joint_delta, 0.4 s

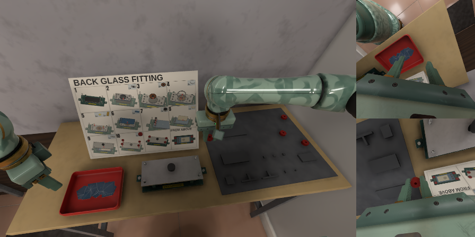R joints 90 39 -97 109 109 -96 100, 448 -158 91, 0 0 -100, 1 100 0, 22. L joints 48 73 -47 133 117 -117 49, 346 317 128, -1 0 -100, 71 71 -1, 56. Torso joints 313. Base. Head -7 49. Camera 154 -9 546, 66 -8 -75, -12 -99 0

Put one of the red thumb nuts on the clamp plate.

R514297482430514501632478 L499501501500499502498500 B500500500
